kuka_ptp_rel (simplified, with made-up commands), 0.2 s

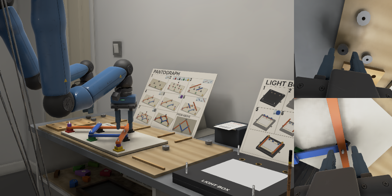R joints -11 -4 116 0 -112 -33, 398 -154 913, 1 0 -100, 69 -72 0, 37. L joints 15 18 84 0 -102 -11, 530 334 886, 0 0 -100, 6 -100 0, 37. Torso joints 752. Base. Camera -429 -1256 1248, 64 75 -16, 76 -65 -1

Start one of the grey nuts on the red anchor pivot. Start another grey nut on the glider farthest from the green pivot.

R: PTP_REL {A1 2.77, A2 0.45, A3 2.25, A4 0.04, A5 -1.68, A6 -6.85}
